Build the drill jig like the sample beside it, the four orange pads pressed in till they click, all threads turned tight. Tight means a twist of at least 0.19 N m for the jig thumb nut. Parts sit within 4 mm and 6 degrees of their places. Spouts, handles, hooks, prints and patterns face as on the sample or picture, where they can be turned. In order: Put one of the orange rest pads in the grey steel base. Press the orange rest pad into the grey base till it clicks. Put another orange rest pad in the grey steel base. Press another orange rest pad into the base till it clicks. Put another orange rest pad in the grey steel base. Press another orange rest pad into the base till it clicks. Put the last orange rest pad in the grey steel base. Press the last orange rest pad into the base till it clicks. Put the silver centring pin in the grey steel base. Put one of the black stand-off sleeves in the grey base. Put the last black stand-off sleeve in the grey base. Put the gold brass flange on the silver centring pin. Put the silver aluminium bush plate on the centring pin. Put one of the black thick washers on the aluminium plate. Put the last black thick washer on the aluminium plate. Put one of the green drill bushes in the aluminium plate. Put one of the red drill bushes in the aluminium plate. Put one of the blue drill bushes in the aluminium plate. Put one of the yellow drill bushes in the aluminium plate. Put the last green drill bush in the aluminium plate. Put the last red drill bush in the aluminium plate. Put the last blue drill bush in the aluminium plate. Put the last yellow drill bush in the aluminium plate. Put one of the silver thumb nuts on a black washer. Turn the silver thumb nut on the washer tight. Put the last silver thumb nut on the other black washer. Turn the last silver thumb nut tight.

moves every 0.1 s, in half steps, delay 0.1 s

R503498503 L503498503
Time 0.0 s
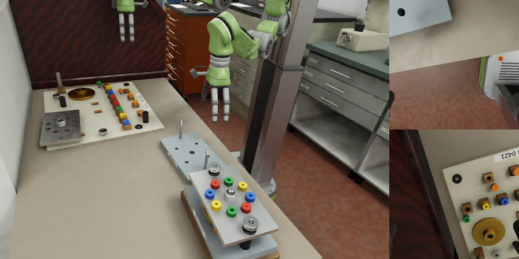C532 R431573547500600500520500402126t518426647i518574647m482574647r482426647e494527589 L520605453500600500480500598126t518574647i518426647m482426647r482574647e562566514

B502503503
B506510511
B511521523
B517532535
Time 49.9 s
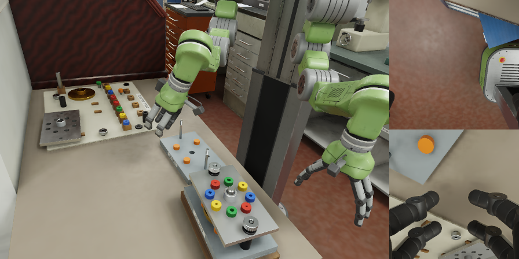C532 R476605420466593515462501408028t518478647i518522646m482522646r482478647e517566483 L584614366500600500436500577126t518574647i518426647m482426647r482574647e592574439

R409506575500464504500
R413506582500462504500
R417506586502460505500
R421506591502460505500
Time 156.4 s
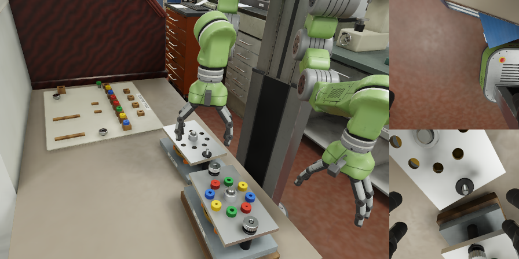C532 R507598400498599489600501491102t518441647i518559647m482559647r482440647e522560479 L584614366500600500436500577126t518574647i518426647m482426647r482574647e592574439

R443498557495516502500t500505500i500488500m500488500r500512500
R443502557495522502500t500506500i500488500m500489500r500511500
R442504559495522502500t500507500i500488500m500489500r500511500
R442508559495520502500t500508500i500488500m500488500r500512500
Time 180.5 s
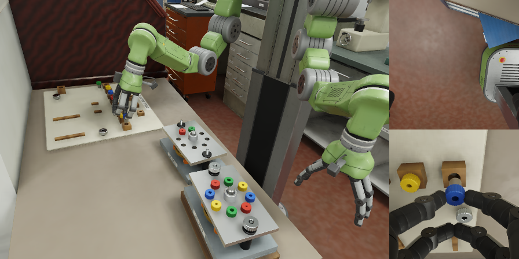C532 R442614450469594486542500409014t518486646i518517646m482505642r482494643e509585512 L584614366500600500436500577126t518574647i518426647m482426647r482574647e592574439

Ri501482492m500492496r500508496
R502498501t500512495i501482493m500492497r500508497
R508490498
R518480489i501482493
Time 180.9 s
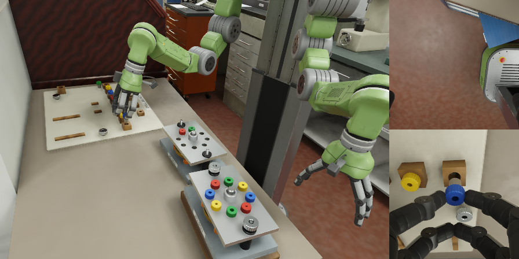C532 R442614450469594486542500409015t518486646i518517646m482505643r482494643e509585512 L584614366500600500436500577126t518574647i518426647m482426647r482574647e592574439

R542472471500498500500
R565470454500496500500i501483494m500493497r500507497
R581470442502494501500t500511496i501484494m500494497r500506497
R585472440502492501500i501485494
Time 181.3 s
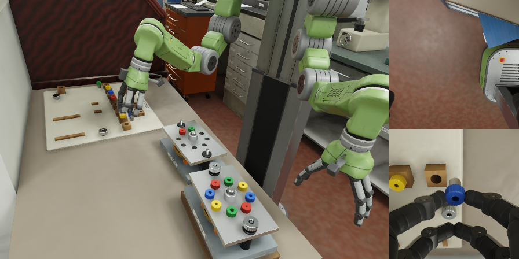C532 R450609445469594485543500410015t518486646i518517646m482505643r482493643e511583510 L584614366500600500436500577126t518574647i518426647m482426647r482574647e592574439

R584474437502492501500t500510496i501485494m500495497r500505497
R583478439502494501500i501485495m500495498r500505498
R585478438500494500500t500509496i501486495m500496498r500504498
R585478438500492500500i501486495
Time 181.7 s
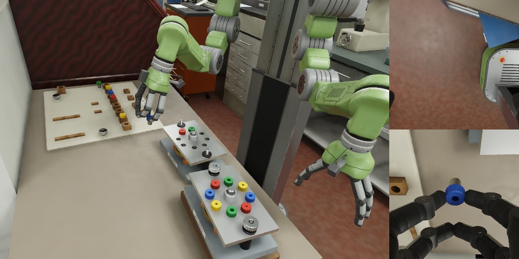C532 R467604431468594486547503412015t518486646i518517646m482505643r482493643e516580503 L584614366500600500436500577126t518574647i518426647m482426647r482574647e592574439

R581482442500492500500i501486495
R574488450500494500500i501486495
R556498462t500510496i501485494m500495498r500505498
R537506475500498500500
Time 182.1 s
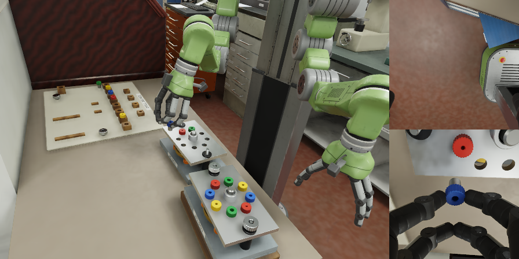C532 R484601419469594485552504414015t518486646i518517647m482505643r482493643e521577495 L584614366500600500436500577126t518574647i518426647m482426647r482574647e592574439

R518514489i501485494
R504516500i501485494
R500510504i501485494
Ri501485495
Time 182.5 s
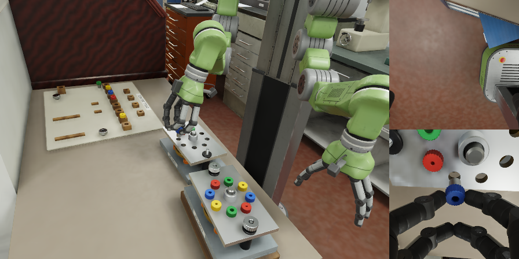C532 R489603415469594485552504415015t518486646i518517646m482505643r482493643e523577493 L584614366500600500436500577126t518574647i518426647m482426647r482574647e592574439

Ri502485495
Ri502485495
Ri502485494
R501502503i502485494
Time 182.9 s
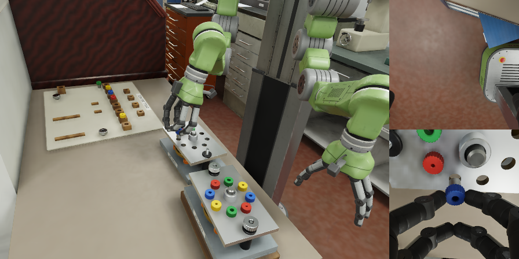C532 R489603415469594485552504415015t518486646i518517647m482505643r482493643e523577493 L584614366500600500436500577126t518574647i518426647m482426647r482574647e592574439

R501506503i502486494
R501508503i502486494
R500506504i502486494
R500506504i502485495
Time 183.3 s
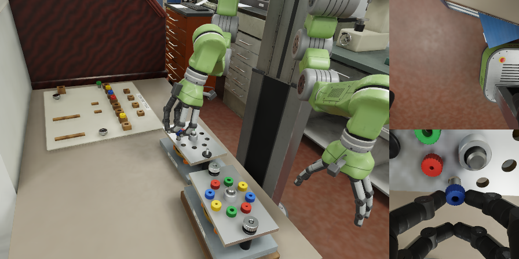C532 R489605415469594485552504415015t518486646i518517646m482505643r482493643e523578494 L584614366500600500436500577126t518574647i518426647m482426647r482574647e592574439

R501506503i502485494
Ri502484494m500494497r500506497
R501500503i502484494
Ri502484494
Ri502484494
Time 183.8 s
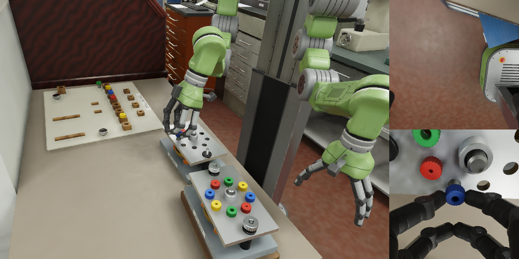C532 R489606415469594485552504415015t518486646i518517646m482505643r482493643e523579494 L584614366500600500436500577126t518574647i518426647m482426647r482574647e592574439

Ri502484494
R501502503i502484494
R501508503i502484494
R501510503i502484494
R500510504t500508497i502488496m500496498r500504498
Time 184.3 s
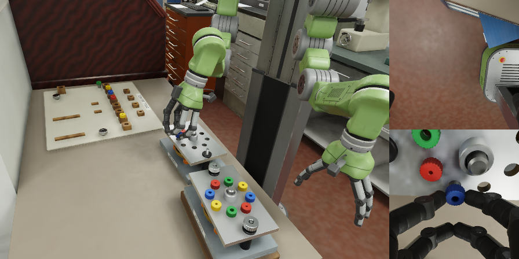C532 R489607415469594485552504415015t518486646i518517646m482505643r482493643e523579494 L584614366500600500436500577126t518574647i518426647m482426647r482574647e592574439

Rt500503499i501496499m500498499r500502499
R501500503t500499500i500501500m500501500r500499500
R501496503t500499500i500501500m500501500r500499500
R501496503t500498500i500502500m500502500r500498500
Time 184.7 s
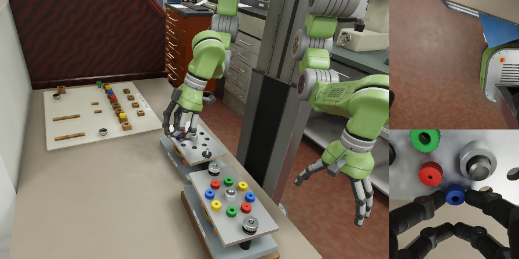C532 R489608415469594485552504415017t518485647i518518647m482506643r482492643e523580495 L584614366500600500436500577126t518574647i518426647m482426647r482574647e592574439

Rt500498500i500502500m500503500r500498500
R499494502t500496500i500504500m500507501r500494501
R498484503t500496500i500503500m500510502r500492502
R495474509i500501500m500510503r500491503
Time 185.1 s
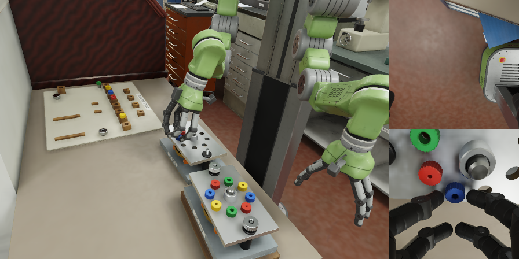C532 R489608415469594485552504415022t518482647i518521647m482509643r482490643e523579495 L584614366500600500436500577126t518574647i518426647m482426647r482574647e592574439

R480472523i500499500m500508502r500493502
R459474541t500498500i500500499m500507502r500494502
R437486559498502499500t500498500i500501500r500495501
R424498570i500501500
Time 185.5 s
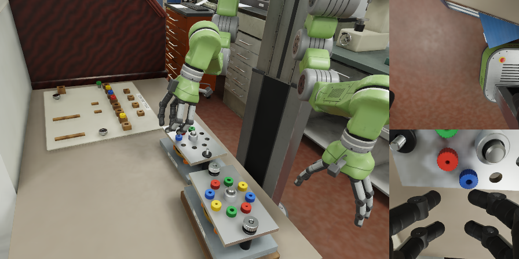C532 R485603419469594484552503415027t518479647i518522647m482519646r482481646e521578496 L584614366500600500436500577126t518574647i518426647m482426647r482574647e592574439

R419508574499504497500r500498500
R420510572m500501500
R422514573
R422516573500502500500
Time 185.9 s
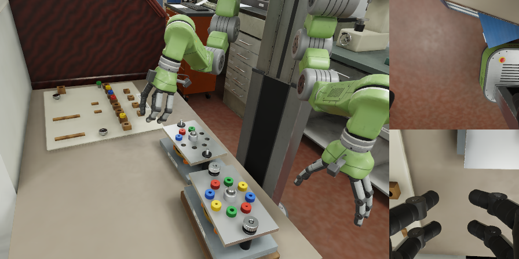C532 R469604433470594484551502414029t518478647i518523647m482522647r482478647e516581505 L584614366500600500436500577126t518574647i518426647m482426647r482574647e592574439

R422516573
R422516573497504501500
R422518573
R423522571500504500500
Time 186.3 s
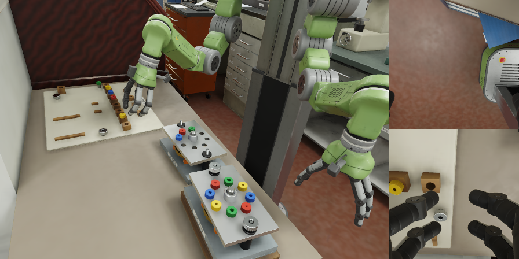C532 R452607448470594484550501413029t518478647i518523647m482523647r482477647e512584512 L584614366500600500436500577126t518574647i518426647m482426647r482574647e592574439

R433522561500502500500
R447522548
R469520531
R487518515
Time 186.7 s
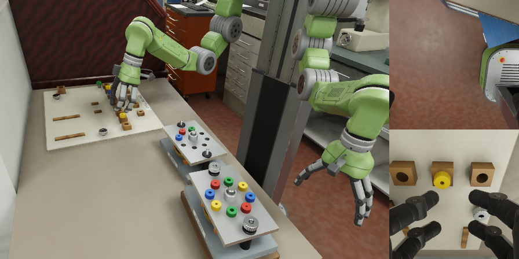C532 R438612460470594483548500413029t518478647i518523647m482523647r482477647e509586517 L584614366500600500436500577126t518574647i518426647m482426647r482574647e592574439

hold
R501502503
hold
hold
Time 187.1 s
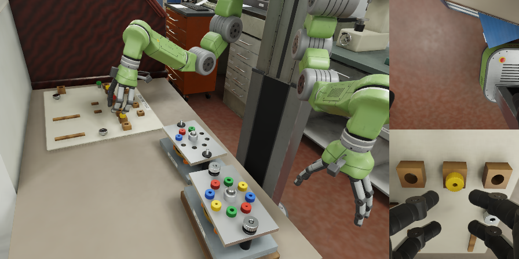C532 R437614462470594483548500412029t518478647i518523647m482523647r482477647e509587518 L584614366500600500436500577126t518574647i518426647m482426647r482574647e592574439

R501510503
R502520501
R502524501
R501520503t500503500i500497500m500497500r500503500
R501514503t500505500i500495500m500495500r500505500
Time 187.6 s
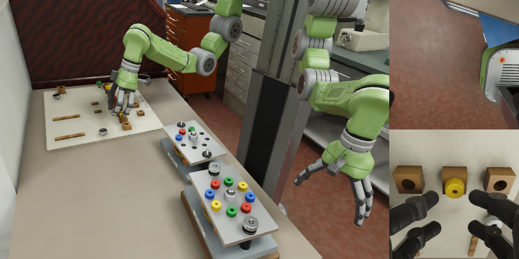C532 R437618462470594484548500412029t518478647i518523647m482523647r482477647e510588519 L584614366500600500436500577126t518574647i518426647m482426647r482574647e592574439

R501508503t500505500i500495500m500495500r500505500
Rt500505500i500495500m500494500r500505500
Rt500505500i500495500m500494500r500505500
Rt500503499i500496499m500496499r500504499
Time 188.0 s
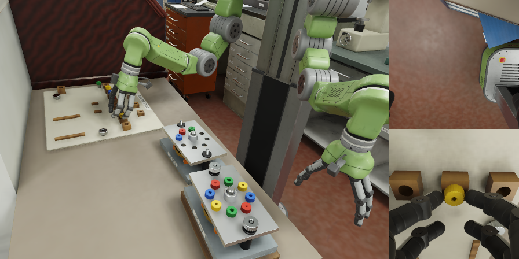C532 R437620462470594484548500412019t518483647i518518647m482518647r482482647e510589519 L584614366500600500436500577126t518574647i518426647m482426647r482574647e592574439

Rt500508496i500487495m500488495r500512495
Rt500514493i500478490m500481491r500519491
R501496503t500515493i500476489m500481490r500519490
R501484503t500516493i500475488m500486493r500515493
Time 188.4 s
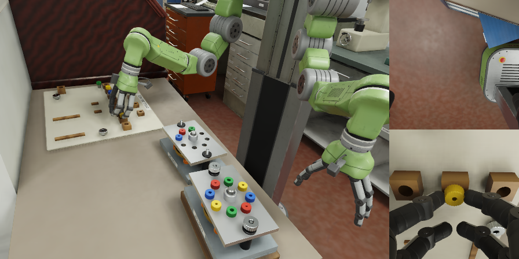C532 R437620462470594484548500412016t518485646i518517646m482507643r482493643e510589519 L584614366500600500436500577126t518574647i518426647m482426647r482574647e592574439

R501472503i500474488
R501468503
R501470503i500475489
hold
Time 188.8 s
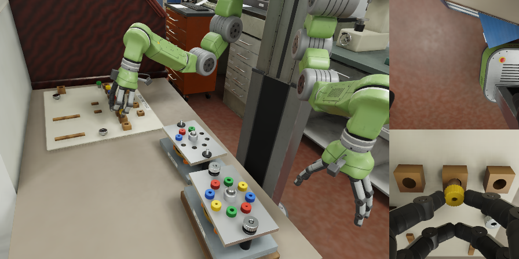C532 R437616462470594483548500412015t518485646i518516646m482506643r482495642e509588519 L584614366500600500436500577126t518574647i518426647m482426647r482574647e592574439

R502492501
hold
hold
hold
